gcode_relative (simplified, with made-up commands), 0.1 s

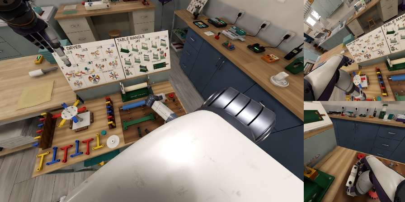R 473 -410 48, 50 -17 -85, -32 -95 0, 47, tips 15 6 125, 15 92 126, 6 43 71, -10 40 62, -21 39 56. L 563 -5 568, 0 0 -100, -100 0 0, 96, tips 15 12 123, 21 -106 124, 4 -106 125, -13 -107 122, -28 -104 102. Base. Head -39 57. Camera 105 -44 783, 42 -34 -84, -63 -78 0

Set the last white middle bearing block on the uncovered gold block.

T1 G91 G1 X4.6 Y-1.2 Z13.4 A0.0 B0.0 C3.0 S32.2
T1 M100 (ring) 0.1 -0.1 -1.4
